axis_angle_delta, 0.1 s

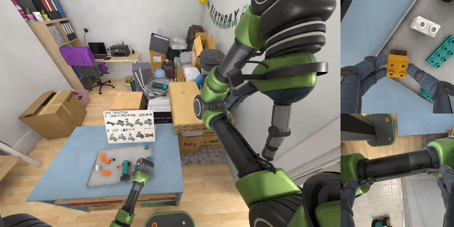R 276 -199 1501, 0 0 -100, 100 0 0, 126, tips 0 -75 146, 12 74 147, -12 74 147. L 421 147 829, -3 -1 -100, 83 56 -3, 26, tips 0 22 145, 12 -21 146, -12 -21 146. Base. Camera 115 -7 1703, 71 -6 -70, -8 -100 0

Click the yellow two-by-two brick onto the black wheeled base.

right position: 0.0 0.0 0.0
left position: -0.1 0.2 -1.0; rotation: 0.16 0.87 0.47 0.4; gripper: 1.1; thumb: 0.0 -1.9 -0.8; index: 0.0 1.7 -0.6; middle: 0.0 1.8 -0.7
base: 0.0 0.0 0.0
